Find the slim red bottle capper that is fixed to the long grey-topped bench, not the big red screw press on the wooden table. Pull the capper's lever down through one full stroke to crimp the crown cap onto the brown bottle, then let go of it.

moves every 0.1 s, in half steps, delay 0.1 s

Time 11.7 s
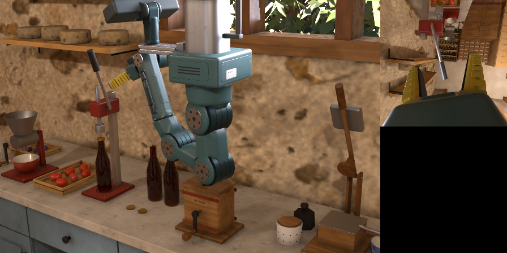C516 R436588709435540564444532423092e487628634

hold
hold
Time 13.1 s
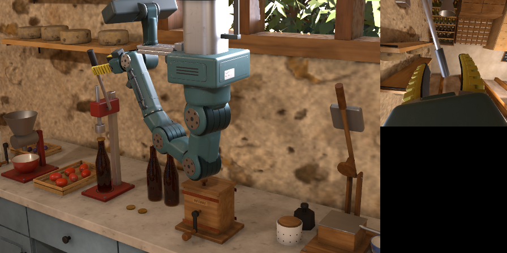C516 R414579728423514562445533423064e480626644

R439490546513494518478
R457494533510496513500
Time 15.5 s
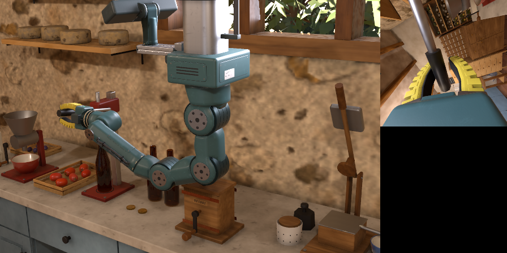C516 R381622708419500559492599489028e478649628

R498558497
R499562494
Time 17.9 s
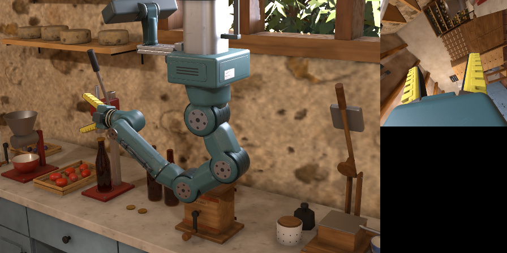C516 R402616693419500559487598483092e497655617

hold
hold
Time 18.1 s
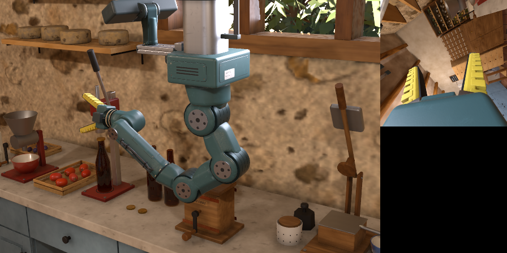C516 R402616693419500559487598483092e497655617

hold
hold
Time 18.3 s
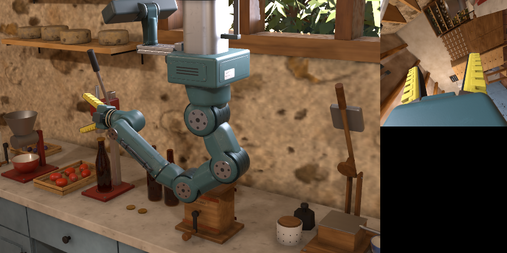C516 R402616693419500559487598483092e497655617

hold
hold
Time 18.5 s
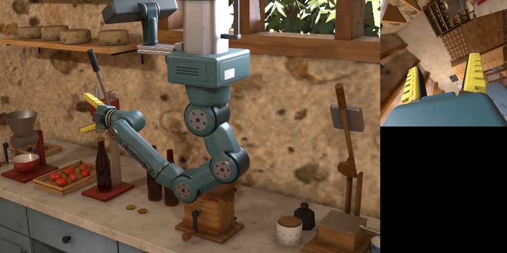C516 R402616693419500559487598483092e497655617

done
